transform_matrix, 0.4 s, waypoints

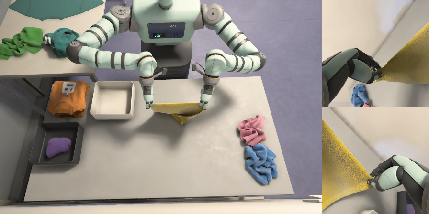R 516 -85 975, 3 0 -100, 100 -6 3, 1, tips 15 33 103, 18 47 105, 3 47 104. L 538 146 1002, 5 -2 -100, -98 21 -5, 0, tips 12 -35 103, 18 -47 105, 3 -47 104. Base. Camera 919 -21 1797, -42 -2 -91, 2 100 -3
right matrix: 0.058 0.998 0.030 0.516 0.998 -0.058 0.003 -0.085 0.004 0.029 -1.000 0.975; gripper: 0.001; thumb: 0.015 0.033 0.103; index: 0.018 0.047 0.105; middle: 0.003 0.047 0.104
left matrix: -0.215 -0.975 0.050 0.538 -0.977 0.214 -0.017 0.146 0.006 -0.053 -0.999 1.002; gripper: 0.000; thumb: 0.012 -0.035 0.103; index: 0.018 -0.047 0.105; middle: 0.003 -0.047 0.104
base: 0.000 0.000 0.000

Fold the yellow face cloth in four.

right matrix: 0.037 0.999 0.019 0.514 0.999 -0.037 0.001 -0.101 0.001 0.019 -1.000 1.019; gripper: 0.000; thumb: 0.015 0.046 0.098; index: 0.017 0.036 0.101; middle: 0.004 0.044 0.103
left matrix: -0.133 -0.991 0.032 0.528 -0.991 0.133 -0.013 0.139 0.008 -0.033 -0.999 1.036; thumb: 0.014 -0.047 0.098; index: 0.017 -0.038 0.101; middle: 0.004 -0.044 0.103
